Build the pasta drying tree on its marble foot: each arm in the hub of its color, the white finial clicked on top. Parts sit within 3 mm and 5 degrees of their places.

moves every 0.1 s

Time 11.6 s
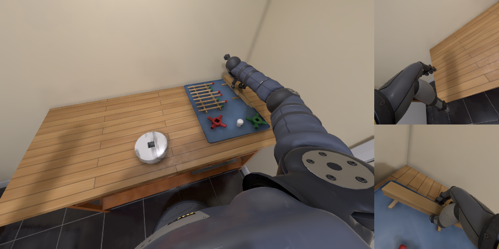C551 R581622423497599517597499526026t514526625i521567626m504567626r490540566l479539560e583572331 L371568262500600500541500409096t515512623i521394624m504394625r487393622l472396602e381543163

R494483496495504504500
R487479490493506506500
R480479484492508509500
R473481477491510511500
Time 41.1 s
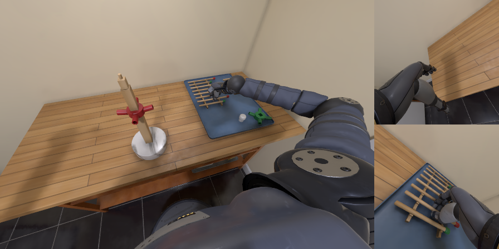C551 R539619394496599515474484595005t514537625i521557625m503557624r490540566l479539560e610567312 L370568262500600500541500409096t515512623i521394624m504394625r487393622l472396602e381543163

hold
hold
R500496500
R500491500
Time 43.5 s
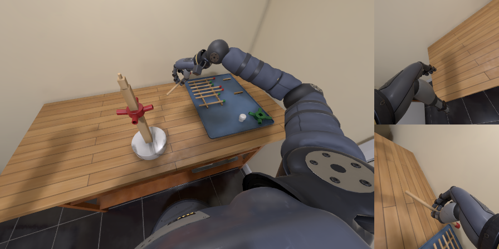C551 R490582379477596517415471543005t514537625i520557625m504557624r490540566l479539560e592565327 L370568262500600500541500409096t515512623i521394624m504394625r487393622l472396602e381543163

R463481485503482502500
R463480486503482502500
R463480487503482502500
R463480487503482502500
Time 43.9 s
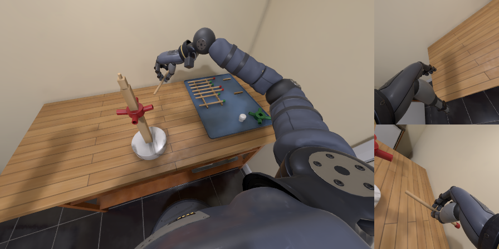C551 R473574373470594514407468517005t514537625i520557625m504557624r490540566l479539560e580565334 L370568262500600500541500409096t515512623i521394624m504394625r487393622l472396602e381543163

R464481488504482501500
R464482488504481501500
R466483486503481502500e465493509
R469484485503482502500
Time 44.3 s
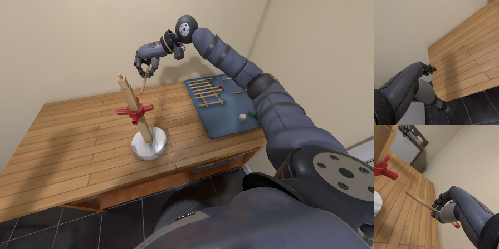C551 R458566367465593510407466489005t514537625i520557625m504557624r490540566l479539560e564563339 L370568262500600500541500409096t515512623i521394624m504394625r487393622l472396602e381543163

R477488486503485501500
R485493487502488501500
R492496489501491501500
R497498491501494501500
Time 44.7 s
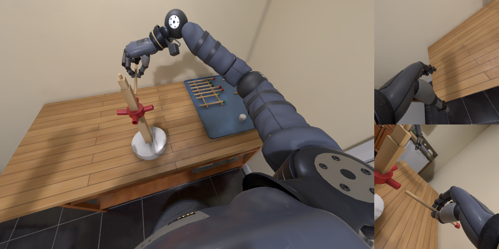C551 R451563362462592506411465472005t514537625i520557625m504557624r490540566l479539560e555562340 L370568262500600500541500409096t515512623i521394624m504394625r487393622l472396602e381543163

R500500494501497500500
R501500496500498500500
R500500498500499500500
R500500499
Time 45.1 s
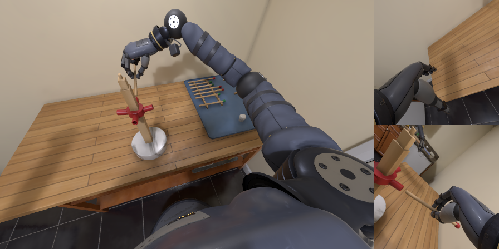C551 R451563360462592506411465469005t514537625i520557625m504557624r490540566l479539560e555563340 L370568262500600500541500409096t515512623i521394624m504394625r487393622l472396602e381543163

hold
hold
hold
R500502496
R500503493499499500500
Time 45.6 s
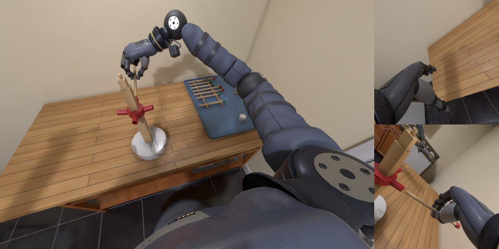C551 R451564359462592506411465469005t514537625i520557625m504557624r490540566l479539560e555563340 L370568262500600500541500409096t515512623i521394624m504394625r487393622l472396602e381543163

R501502495
R501500498
R500500499
R500500499
hold
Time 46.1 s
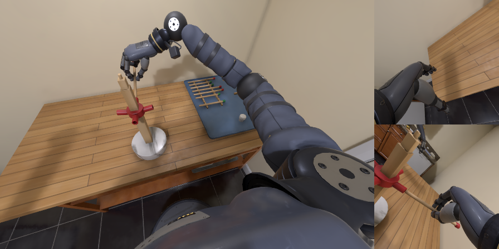C551 R451564358462592505412465469005t514537625i520557625m504557624r490540566l479539560e556563340 L370568262500600500541500409096t515512623i521394624m504394625r487393622l472396602e381543163

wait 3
R500501499
R501501497
R502501495
R502501491
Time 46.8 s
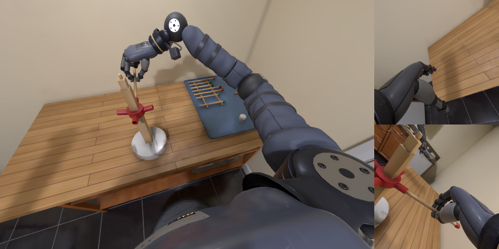C551 R452565357462592505412465469005t514537625i520557625m504557624r490540566l479539560e556564340 L370568262500600500541500409096t515512623i521394624m504394625r487393622l472396602e381543163

R503502488
R503502487
R503502488
R502501492
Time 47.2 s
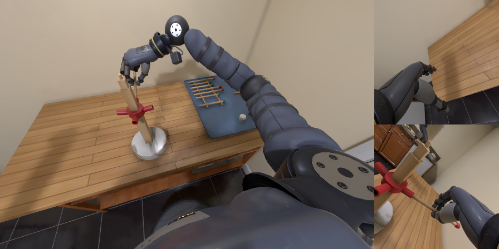C551 R453566352462592505412465469005t514537625i520557625m504557624r490540566l479539560e559565339 L370568262500600500541500409096t515512623i521394624m504394625r487393622l472396602e381543163

R501500496
hold
hold
hold
Rt500502499i500498499m500498499
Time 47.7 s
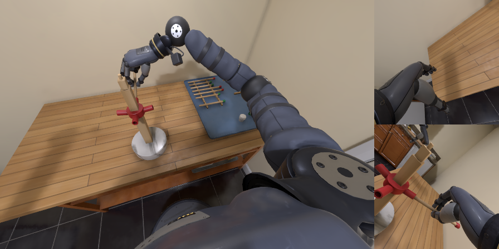C551 R453566351462592505412465469005t514536625i520557625m504557624r490540566l479539560e560565339 L370568262500600500541500409096t515512623i521394624m504394625r487393622l472396602e381543163

R501498500t499500500i500499500m500499500
Rt500499500i500502500m500502500
R502496499t500498500i500503500m500503500
R504492499t500497500i499504500m500504500
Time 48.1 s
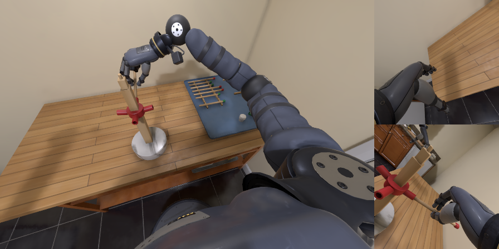C551 R454564350462592505412465469010t514534625i520560625m504559624r490540566l479539560e560565339 L370568262500600500541500409096t515512623i521394624m504394625r487393622l472396602e381543163

R507487500500501499500t500495499i500503500m500504500
R513484504499506499500t501496499i502501500m501502501e512488500
R520486509498512499500t501499499i503501500m502500501e522488498
R526497517497516499500m502500501
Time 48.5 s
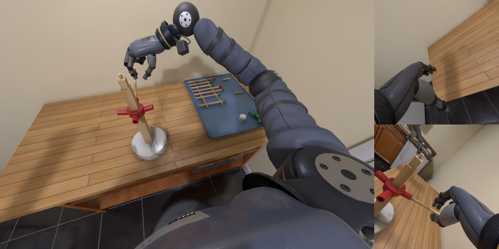C551 R460559353464593508408466481016t515530624i522562625m505561625r490540566l479539560e565560339 L371568262500600500541500409096t515512623i521394624m504394625r487393622l472396602e381543163

R530508524497517499500
R532517528497518499500i501500500
R532521529497518498500
R532523529497517498500
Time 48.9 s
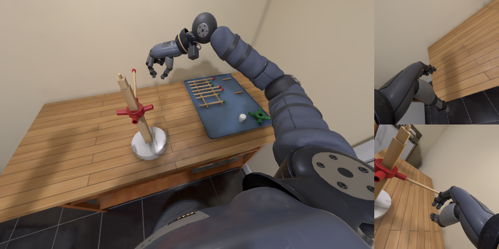C551 R474566366468594512406467508016t515531624i524562625m506562625r490540566l479539560e578562335 L370568262500600500541500409096t515512623i521394624m504394625r487393622l472396602e381543163

R532523528497517498500m500501500
R532523527497518498500
R532522527497518498500e524500488
R531521526497517498500e521498489
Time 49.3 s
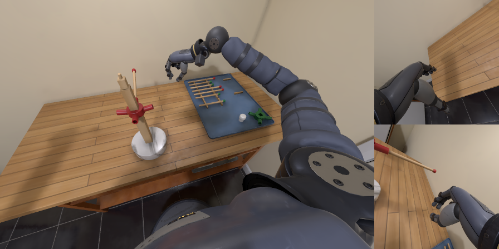C551 R489576378475596515411471534017t515531624i524562625m506562625r490540566l479539560e589563330 L370568262500600500541500409096t515512623i521394624m504394625r487393622l472396602e381543163

R531520525497517498500
R530520524497518498500
R531519523497518499500
R532518523498518499500
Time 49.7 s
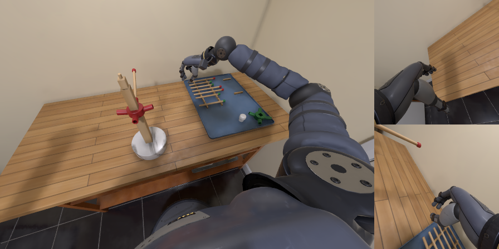C551 R503585388481597517422475558017t515531624i524562625m506563625r490540566l479539560e596564326 L370568262500600500541500409096t515512623i521394624m504394625r487393622l472396602e381543163

R533518523498518498500
R533519523497517498500
R533519524497517499500
R534520524498518499500
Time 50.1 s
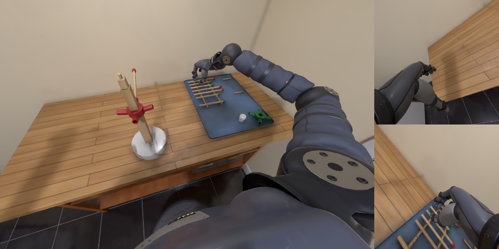C551 R517593398487598517440479577017t515531624i524562625m506563625r490540566l479539560e600565322 L370568262500600500541500409096t515512623i521394624m504394625r487393622l472396602e381543163

R534521523498518498500
R532522522498518499500
R530523520498517499500
R523522516498515499500
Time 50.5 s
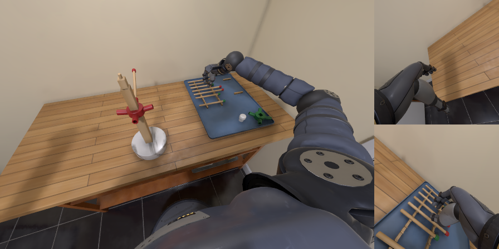C551 R531603408493598516462482591017t515531624i524562625m506563625r490540566l479539560e601566321 L370568262500600500541500409096t515512623i521394624m504394625r487393622l472396602e381543163

R516520511499512499500e498502501
R509516507499509499500
R505512504499506499500
R502509501500503499500
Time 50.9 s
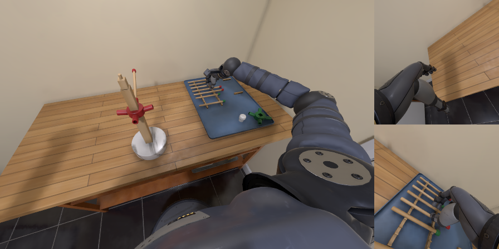C551 R535610410496599515473484595017t515531624i524562625m506563625r490540566l479539560e600568321 L370568262500600500541500409096t515512623i521394624m504394625r487393622l472396602e381543163

R501506500500502500500
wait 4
R500500500
hold
hold
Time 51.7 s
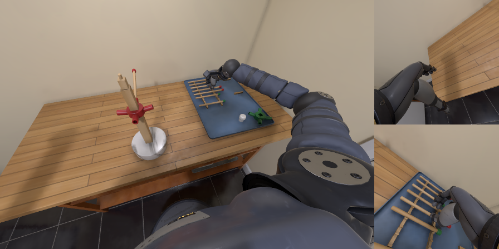C551 R535611410496599515474484595017t515531624i524562625m506563625r490540566l479539560e600568321 L370568262500600500541500409096t515512623i521394624m504394625r487393622l472396602e381543163

R499512500
R498522500500500499500
R499522500
R500515500
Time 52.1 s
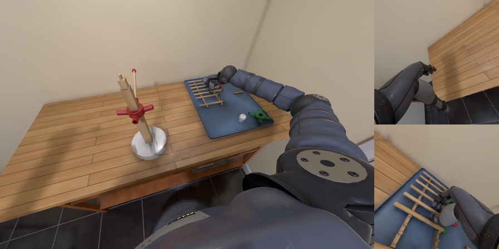C551 R535618410497599515474485595017t515531624i524562625m506563625r490540566l479539560e599571321 L370568262500600500541500409096t515512623i521394624m504394625r487393622l472396602e381543163

R500507500
hold
R500500499
hold
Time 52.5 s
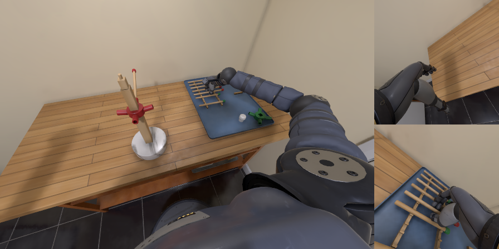C551 R535619410496599515474484595017t515531624i524562625m506563625r490540566l479539560e599572321 L370568262500600500541500409096t515512623i521394624m504394625r487393622l472396602e381543163

R500500500t500504500i498498500m499497500
Rt500503501m499496500
Rt500504501i498497500
Rt501505500i499497500m499496499
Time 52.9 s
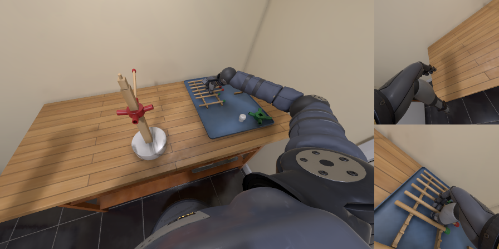C551 R535619410497599515474484595010t515534625i521559625m505559625r490540566l479539560e599572321 L370568262500600500541500409096t515512623i521394624m504394625r487393622l472396602e381543163

Rt501505499i500497499m499495498
Rt501505499i500496499
Rt501509498m500495498
Rt500511498m500495498
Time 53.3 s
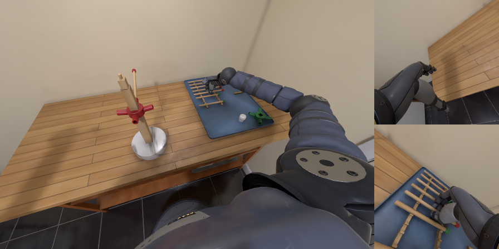C551 R535619410497599515474484595006t515536625i521558625m504557624r490540566l479539560e599572321 L370568262500600500541500409096t515512623i521394624m504394625r487393622l472396602e381543163

Rt500511497m500495497
hold
Rt499509497m501495497
Rm501495498
hold
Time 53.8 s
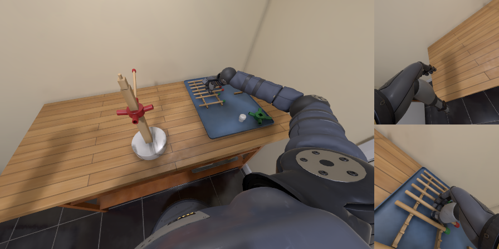C551 R535619410496599515474484595006t514537625i521558625m504557624r490540566l479539560e599572321 L370568262500600500541500409096t515512623i521394624m504394625r487393622l472396602e381543163

hold
R500496500
R500491500
R500485500
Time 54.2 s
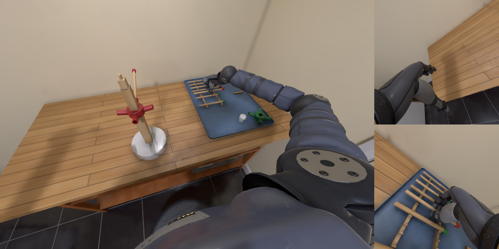C551 R535617410497599515474484595006t514537625i521558625m504557624r490540566l479539560e599571321 L370568262500600500541500409096t515512623i521394624m504394625r487393622l472396602e381543163

R500484500
R500489500
hold
hold
hold
